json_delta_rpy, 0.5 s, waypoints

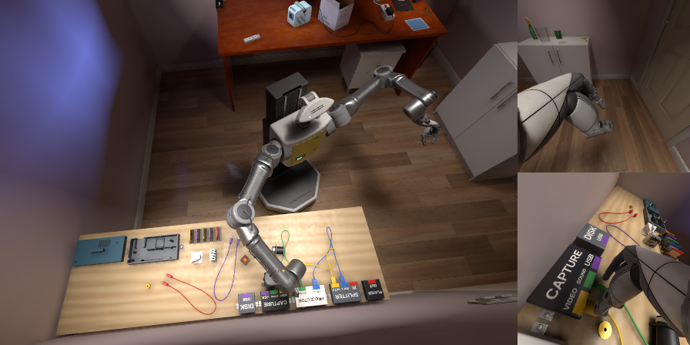R 614 -544 37, 20 -1 -98, -52 -85 -10, 16, tips 16 27 122, 18 70 124, 7 47 80, -11 44 71. L 470 541 242, 55 -15 -82, -26 -97 0, 16, tips 15 -28 134, 16 -74 136, 7 -47 80, -11 -43 71. Base. Camera 624 -587 1335, -40 21 -89, 52 85 -3

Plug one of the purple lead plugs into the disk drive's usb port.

{"right": {"position": {"x": -23.2, "y": 11.9, "z": 62.0}, "rotation": {"roll": -0.1, "pitch": -0.1, "yaw": 0.1}, "grip": 0.11, "thumb": {"thumb_x": 1.0, "thumb_y": 4.3, "thumb_z": 0.2}, "index": {"index_x": 0.0, "index_y": -0.3, "index_z": 0.0}, "middle": {"middle_x": -0.5, "middle_y": 0.1, "middle_z": 0.5}, "ring": {"ring_x": 0.0, "ring_y": -0.2, "ring_z": -0.4}}, "left": {"position": {"x": -0.5, "y": 0.3, "z": 0.1}, "rotation": {"roll": 0.0, "pitch": -0.1, "yaw": 0.2}, "grip": 0.15, "thumb": {"thumb_x": 0.2, "thumb_y": 0.0, "thumb_z": 0.0}, "index": {"index_x": 0.3, "index_y": 1.2, "index_z": -0.1}, "middle": {"middle_x": -0.1, "middle_y": -0.2, "middle_z": 0.2}, "ring": {"ring_x": 0.0, "ring_y": -0.4, "ring_z": -0.5}}, "base": {"forward": -0.3, "left": 0.1, "turn_left": 0.0}}
